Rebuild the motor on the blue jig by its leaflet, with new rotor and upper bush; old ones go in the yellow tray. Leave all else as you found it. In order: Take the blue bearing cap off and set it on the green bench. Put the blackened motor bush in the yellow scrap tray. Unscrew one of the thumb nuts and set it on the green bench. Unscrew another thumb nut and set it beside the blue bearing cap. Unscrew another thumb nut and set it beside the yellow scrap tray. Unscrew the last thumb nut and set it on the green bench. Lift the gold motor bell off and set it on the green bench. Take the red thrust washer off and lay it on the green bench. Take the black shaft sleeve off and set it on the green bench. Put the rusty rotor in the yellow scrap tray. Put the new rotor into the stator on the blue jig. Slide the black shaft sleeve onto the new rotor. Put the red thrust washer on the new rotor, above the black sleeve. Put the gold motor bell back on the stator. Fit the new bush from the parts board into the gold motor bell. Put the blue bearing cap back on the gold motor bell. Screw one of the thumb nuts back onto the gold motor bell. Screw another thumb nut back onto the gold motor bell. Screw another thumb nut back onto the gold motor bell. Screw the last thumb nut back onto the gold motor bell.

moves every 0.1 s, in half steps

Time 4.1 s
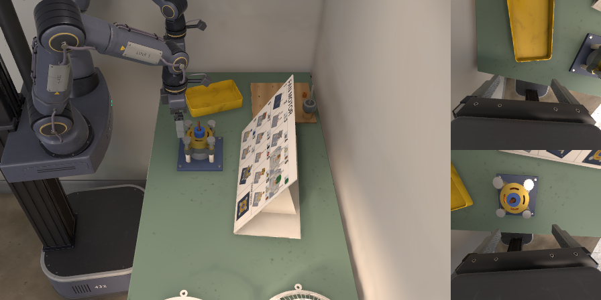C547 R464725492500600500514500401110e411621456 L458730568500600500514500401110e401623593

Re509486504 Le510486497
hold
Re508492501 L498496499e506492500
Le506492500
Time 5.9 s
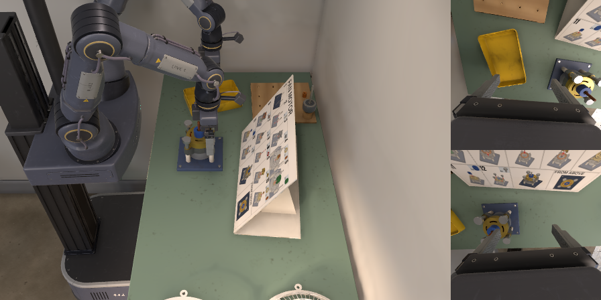C547 R489725472500600500504500400110e435618442 L491729548500600500504500400110e439620578

B540481480
B530486485
B516492492
hold
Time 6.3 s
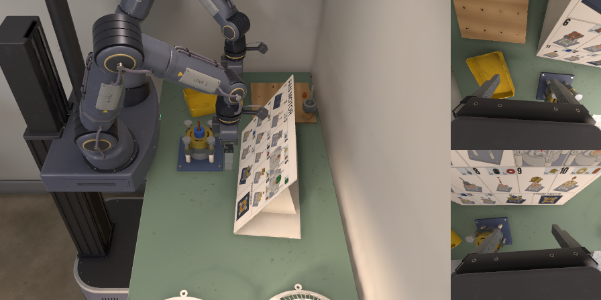C547 R501725461500600500500500400110e445618434 L506729537500600500500500400110e454620569

hold
hold
hold
hold
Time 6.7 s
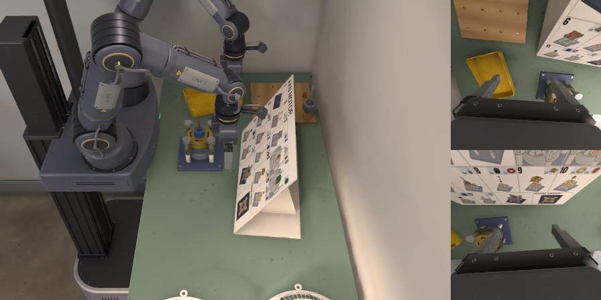C547 R501725461500600500500500400110e445618434 L505729537500600500500500400110e455620569

hold
hold
E500502
E499519
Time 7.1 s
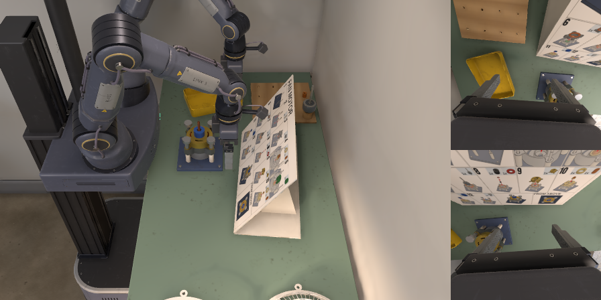C547 R501725461500600500500500400110e445618434 L506729537500600500500500400110e455620569

E498547
E497579
E496597
E496596
